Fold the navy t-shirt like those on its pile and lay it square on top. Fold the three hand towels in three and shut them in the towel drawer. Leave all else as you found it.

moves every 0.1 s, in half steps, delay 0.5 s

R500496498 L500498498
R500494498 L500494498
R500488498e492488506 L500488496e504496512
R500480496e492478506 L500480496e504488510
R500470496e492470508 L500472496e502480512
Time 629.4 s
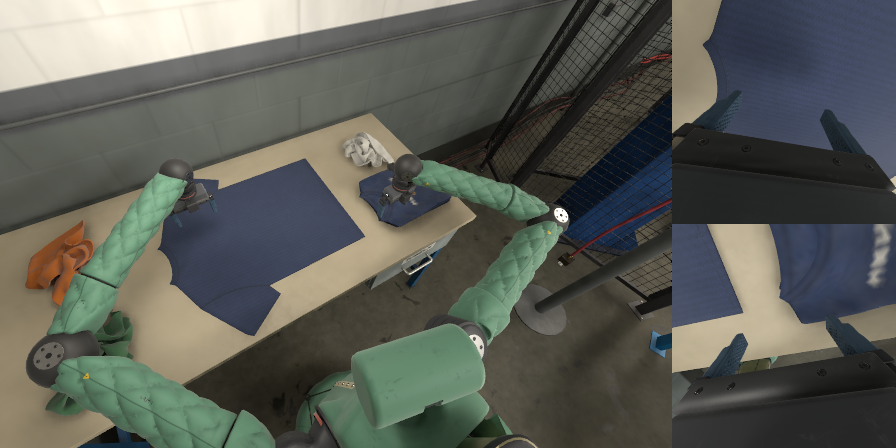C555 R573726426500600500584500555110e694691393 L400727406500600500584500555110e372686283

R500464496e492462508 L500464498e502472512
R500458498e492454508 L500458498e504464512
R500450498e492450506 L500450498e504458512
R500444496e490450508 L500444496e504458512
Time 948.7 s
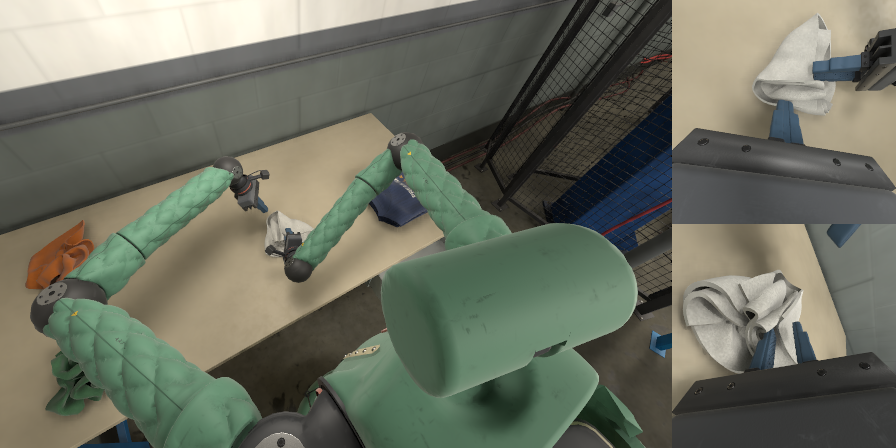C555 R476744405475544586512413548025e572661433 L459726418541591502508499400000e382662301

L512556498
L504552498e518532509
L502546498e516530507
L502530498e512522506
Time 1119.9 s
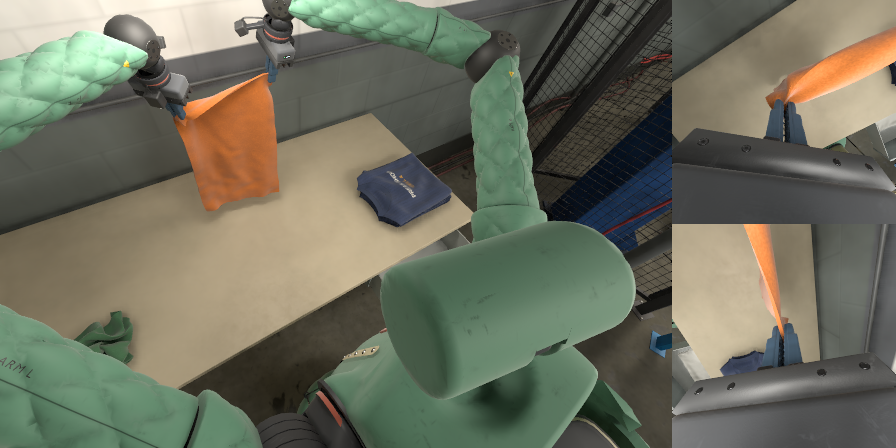C555 R465622453478596516446474580004e603585431 L412630417500595531598506483004e384570276

hold
hold
hold
hold
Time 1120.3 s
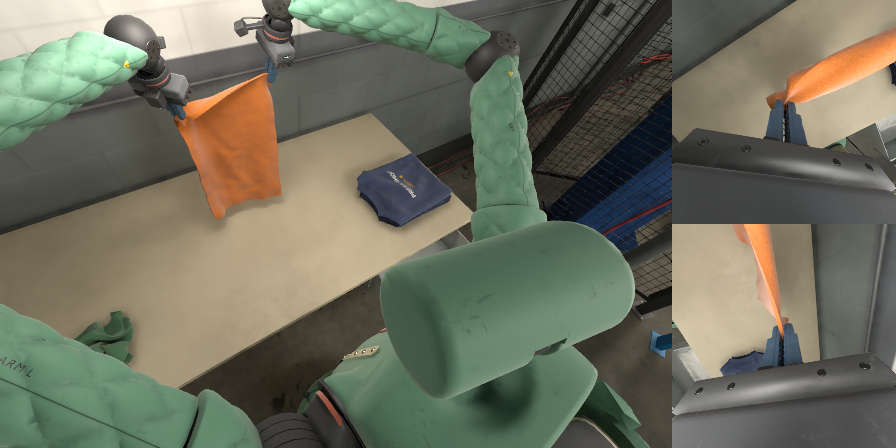C555 R465623453478596516446474580004e603585431 L412631418500595531598505483004e384570276

hold
hold
hold
hold
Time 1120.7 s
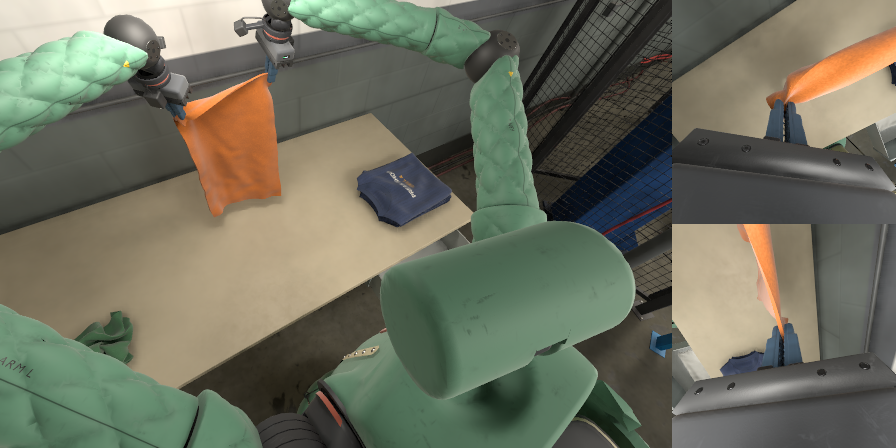C555 R465622453478596516446474580004e603585431 L412631418500595531598506483004e384570276

hold
hold
hold
hold
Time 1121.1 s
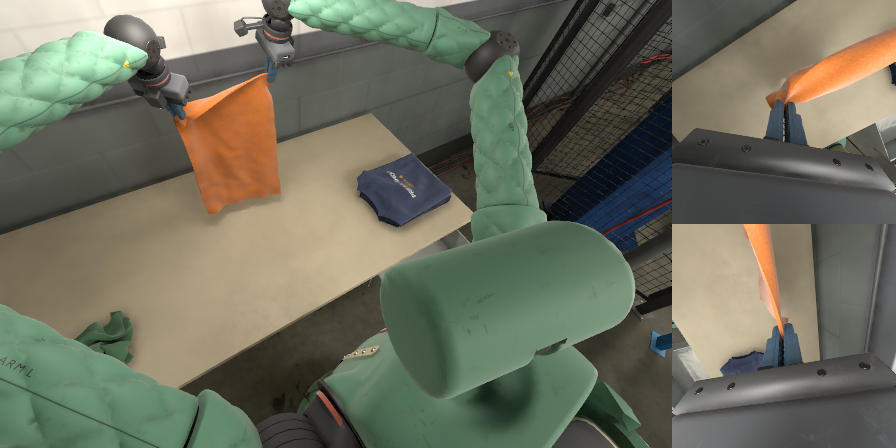C555 R465622453478596516446474580004e603585431 L412631418500595531598505483004e384570276

R498500502 L498500502e497524524
R494506508 L492506508e491538528
R490516514 L488516514e487552534
R489524516502500500500 L487526516502502500500e485560535
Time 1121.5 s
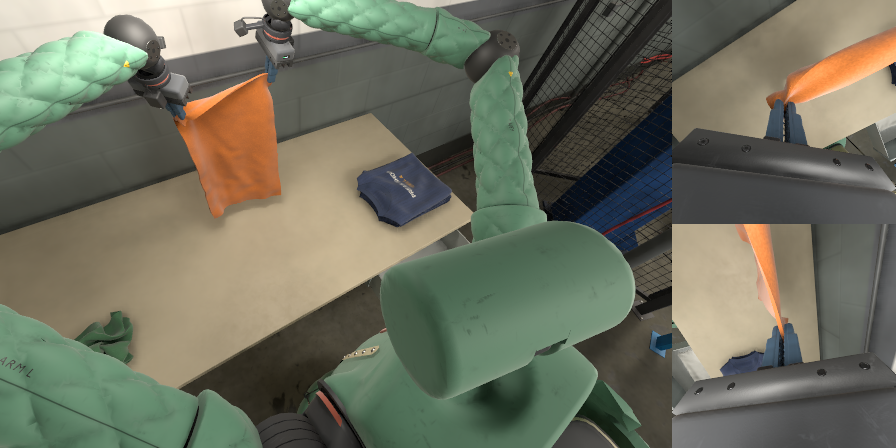C555 R465622453478596516446474580004e603585431 L412631418500595531598505483004e384570276

R496540504 L496542504
R508554488 L506554490
R521566471 L517562475
R529574459e512534510 L525572465
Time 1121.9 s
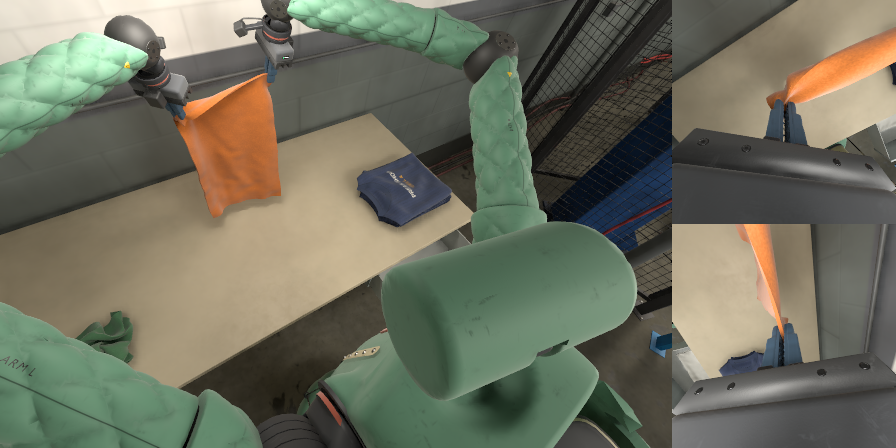C555 R464624455478596516446474580004e602585431 L411632419500595531598506483004e383573277

R530574455e514530508 L529572459
R532572449e516536509 L530572453
R536570445e518538509 L532570449
R540570441e522534507 L536570441
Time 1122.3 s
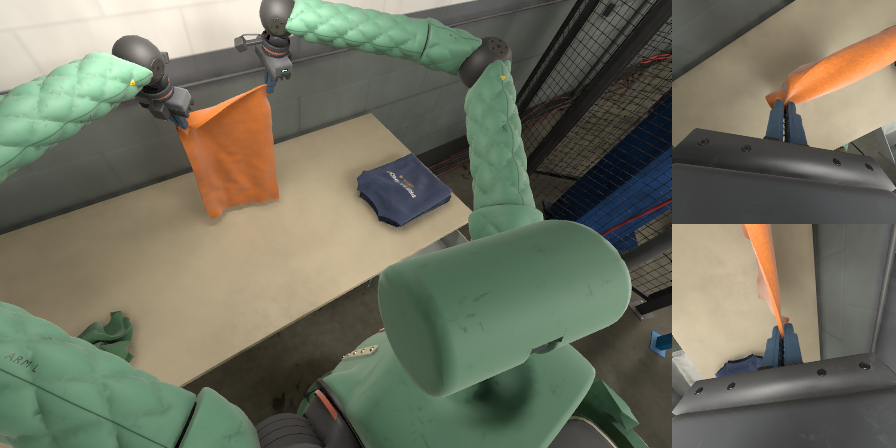C555 R464634455479596517446474580004e602589432 L410642420500595531598506482004e380581279

R542568437e522532505 L542568437
R544564434e518528503 L544562434
R546564430 L544564432
R544562432 L544564432e490524492
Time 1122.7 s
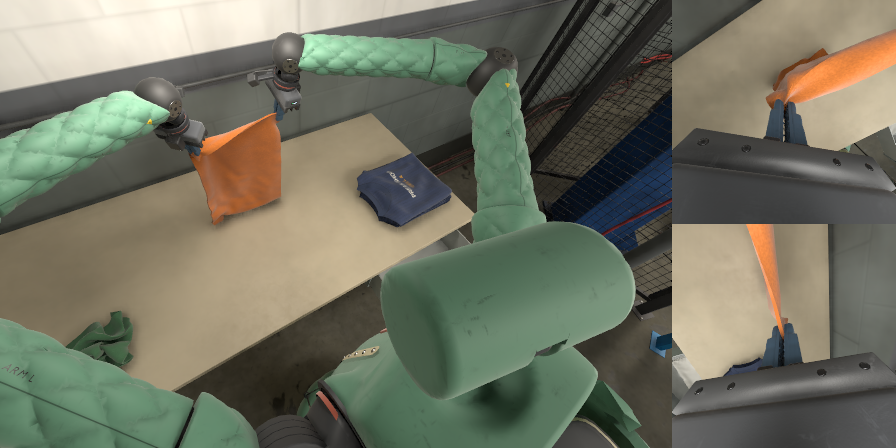C555 R471650445478596517446473580004e609595434 L417658411500595532598506482004e376586275

R542564435 L542564435e492524496
R542566437 L542566437e492528498
R542568437498500498500 L542568437498500498500e492534502
R542566439496500498500 L540568437496500498500e490536502
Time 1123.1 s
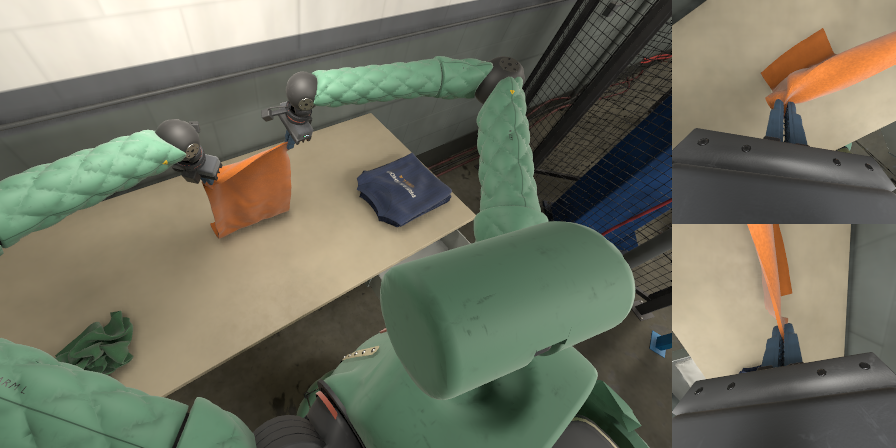C555 R478664434478596517446473580004e616601434 L424671400500595532598506482004e373590269

R542568439496500498500 L540568439496502498500e492538508
R542568439496500496500 L542570437496502498500e492538508
R540568439496500496500 L542568437496500496500e494540510
R540568437496500498500 L542570437496500496500e492542508
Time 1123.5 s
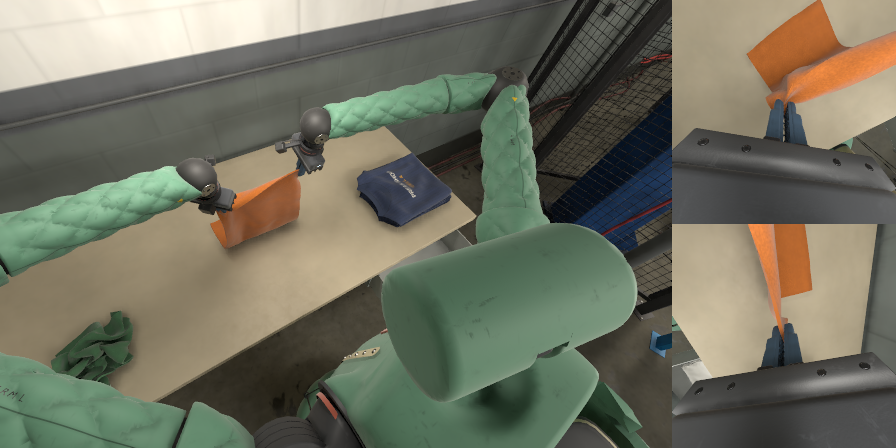C555 R487678420478596517446473580004e622606434 L433686386500595532598506482004e371594266

R540566441496500498500 L540566441496502498500
R540564443496500496500 L540564441496502498500
R536558447496500496500 L536558445496500498500
R528548455496500498500e490528502 L530548453496500498500
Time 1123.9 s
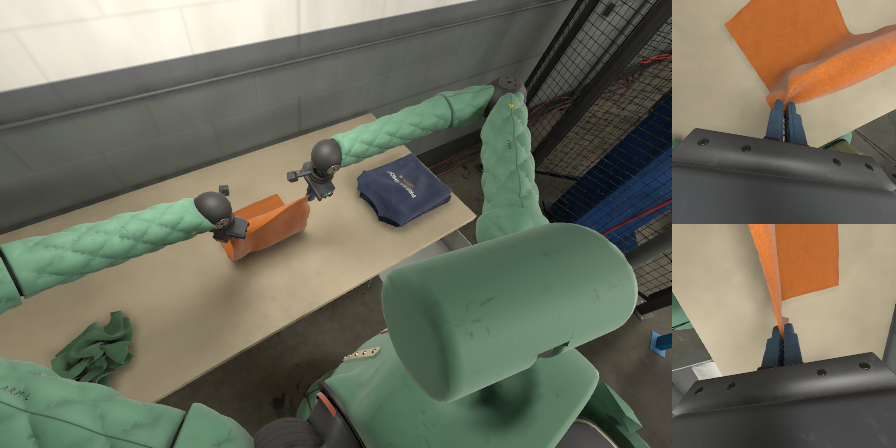C555 R497695406480597514446477581004e625613435 L443703372502596529598504482004e369601265

R525538461 L525542459
R519528469 L519530469498502498500
R513520480 L513520478
R508510488498500498500 L510510486e502508510
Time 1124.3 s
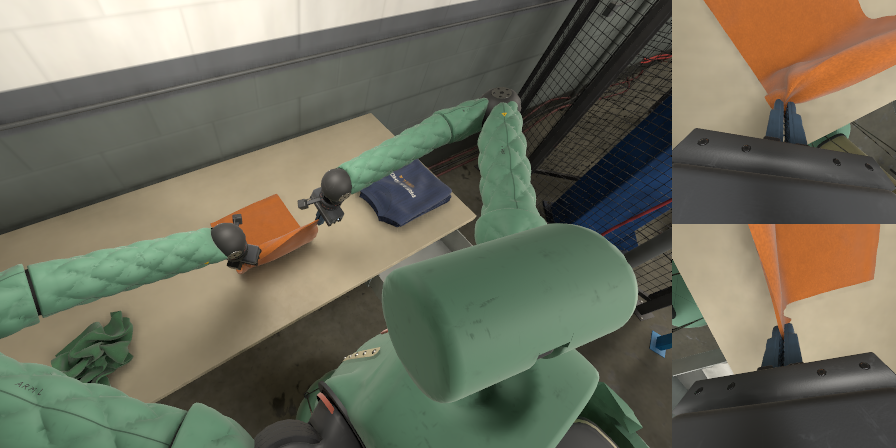C555 R505710394482598512445480581004e626621436 L451717359503596526598501482004e367610266

R504504494 L506504492e502500510
hold
hold
hold
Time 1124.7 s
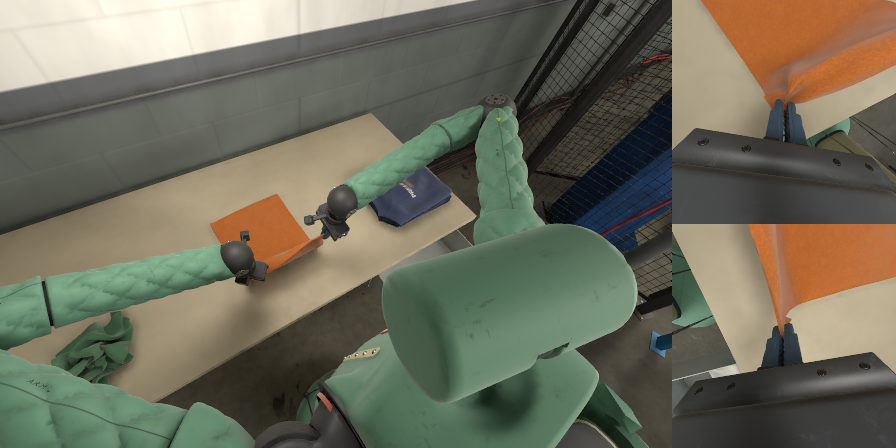C555 R510718386483598510445482582004e626626436 L456726352505597524598500482004e367616267

L500498498
hold
hold
L502500500
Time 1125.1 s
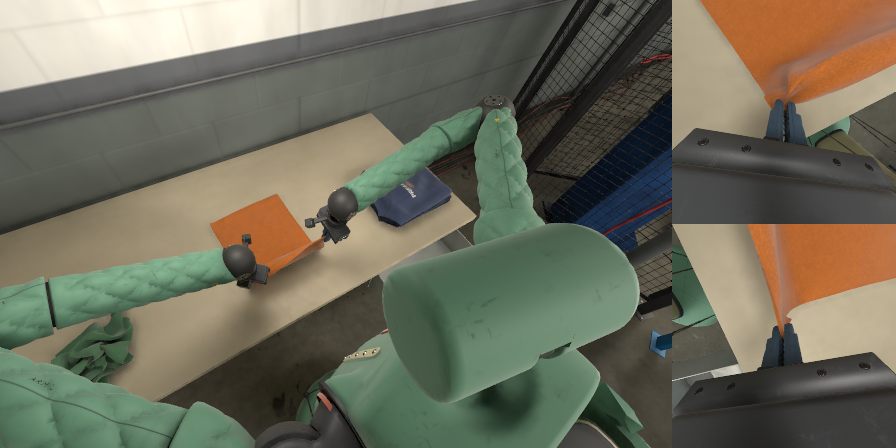C555 R511719386483598509445483582004e626627436 L457727351505597524598500482004e367617267

hold
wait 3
R500498500 L500498498500500498500
R498500502498500498500 L498500500498500498500
R494502506496500496500 L494502504494500496500
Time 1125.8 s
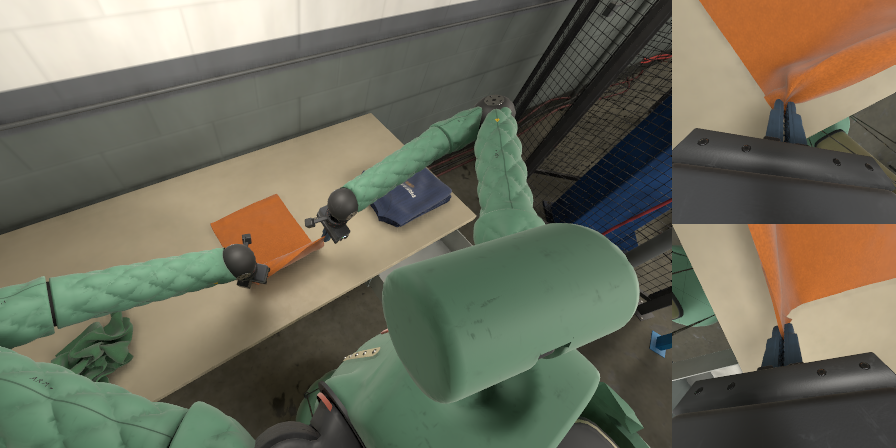C555 R511719386483598509445483582004e626627436 L457727351505597524598500482004e367617268

R488504508492500494500 L490506508492500494500
R484508513490500492500 L486510512488500492500
R483510519488500490500 L484512515486500492500
R481512521486500488500 L483512517482500491500
R479514523484500487500 L481514519480500489500
R477516525481500485500 L481514521482502487500
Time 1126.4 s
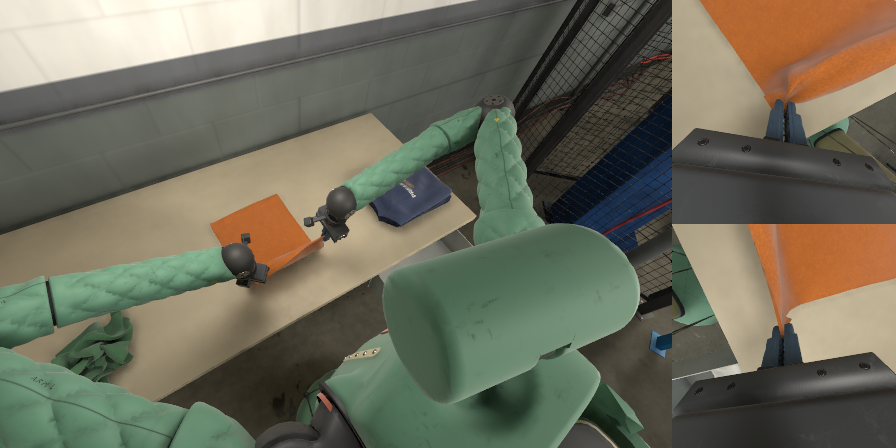C555 R510720387485599508445485582004e625627436 L456728352506597522598498483004e367617268

R477516527481500485500 L483514519482502489500
R477516527481500485500 L483512517482502489500
R479514527481500485500 L485510517482500489500
R479514525481500485500e450512508 L485512517482500489500e509524532
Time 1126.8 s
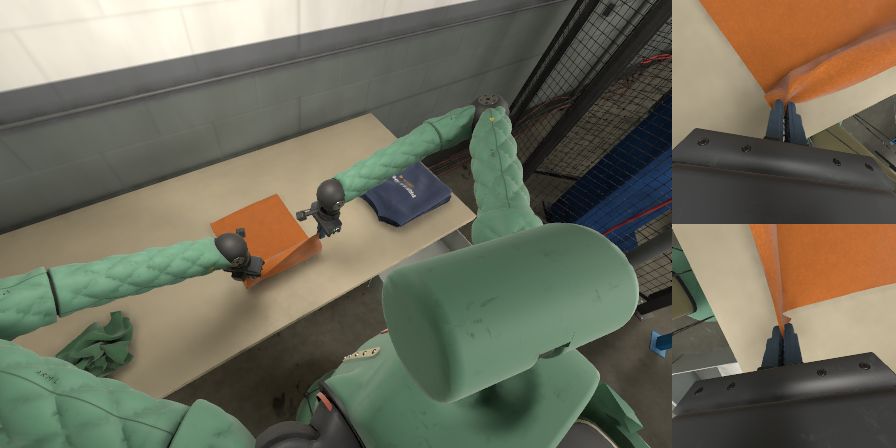C555 R507722390490600500444494583004e621627437 L453730355510599514598492483004e368617271

R479516527482500487500e448514506 L485512517482502489500
R479516527484500487500 L485512517482502491500
R481518525483500485500 L487512516482502491500e507548528
R483520521481498485500 L486514514482502489500e505568520
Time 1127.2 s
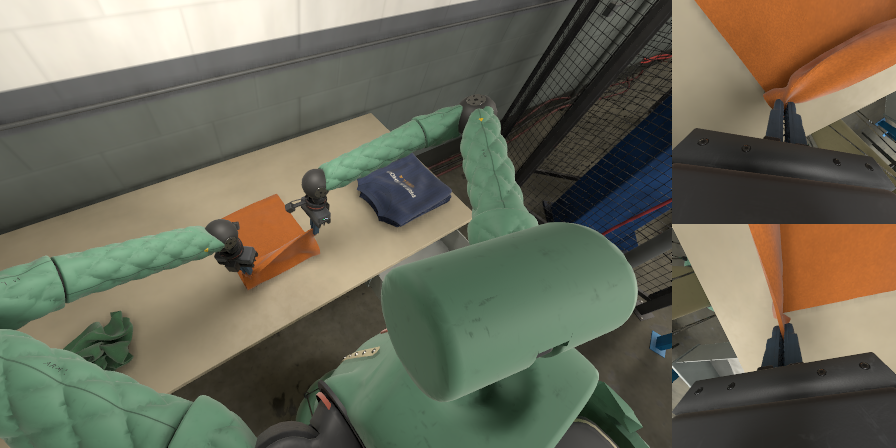C555 R501726397503599485445514582004e614629438 L449734360520598497597480485004e369619275

R483522521479498485500 L486516512480502487500e509564526
R483524521479500485500 L486516512480502487500
R483524521479500483500 L488514514480502487500
R485526519479498483500 L490518514480502487500
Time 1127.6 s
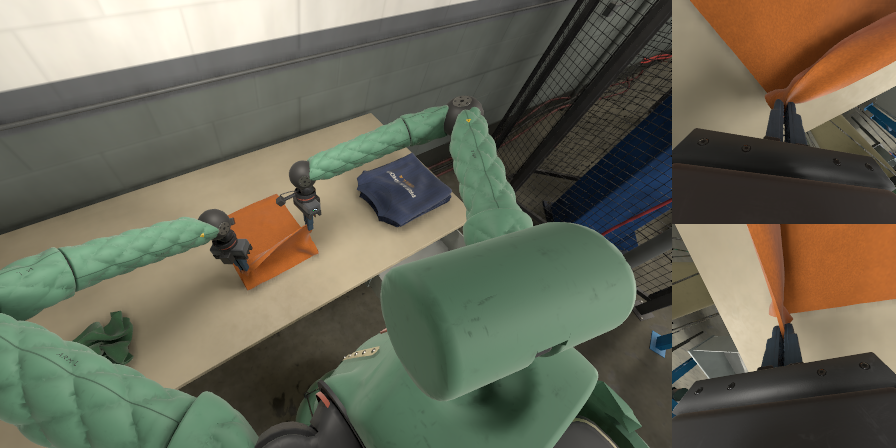C555 R496730403513595472447531579004e605632439 L445737364527595484595471487004e370623280

R485530519477498483500 L490518514480502487500e517586525
R487530518477498483500 L488518512480502489500e516624507
R486532514479500485500 L488522508480502489500e522636503
R488530512482500487500 L492518508480502489500e528624507
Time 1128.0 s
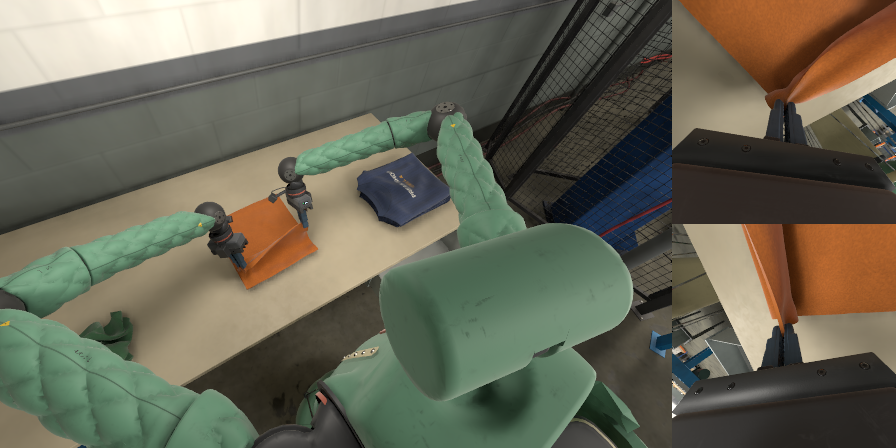C555 R492735408525587458451549572004e596638439 L442741368535589469592461491004e371633284

R490524512486498488500 L494516506484500489500e530604511
R494520508488498490500 L496512504488500492500e528584511
R496516506490500492500 L496510502490500494500e526564513
R498512504494500494500 L498506502492500496500e523546517
